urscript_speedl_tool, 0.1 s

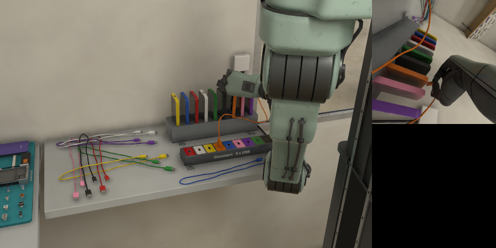R 147 576 1399, -22 14 97, -96 -20 -19, 0, tips 19 54 129, 25 66 132, 8 54 75, -14 52 67. Camera 1612, 0 47 88, 100 1 0

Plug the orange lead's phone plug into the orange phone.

speedl(in_tool([0.000, 0.000, 0.000, 0.00, 0.00, 0.00]), a=5)
rq_move(255)
set_thumb([0.000, 0.000, 0.000])
set_index([0.000, 0.000, 0.000])
set_middle([0.000, 0.000, 0.000])
set_ring([0.000, 0.000, 0.000])
